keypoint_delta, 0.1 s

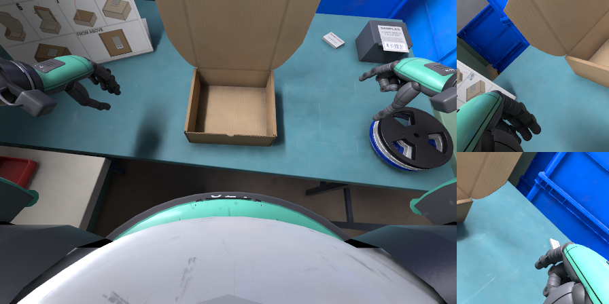R 346 347 269, -8 98 16, -19 -17 97, 62, tips 15 -5 124, 15 101 125, 6 43 74, -10 40 66, -22 39 60. L -283 340 263, 6 99 12, -34 14 -93, 26, tips 15 -26 125, 21 -68 126, 4 -67 125, -13 -67 122, -27 -70 109. Base. Head 0 63. Camera 474, 0 94 34, 100 0 0

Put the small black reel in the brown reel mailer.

R530501491495497494518507487t500503500i500496501m500500500r500500499l500500499 L500500500498501496501500504t500499500i500500500m500500501r500500500l500500500 B500500500
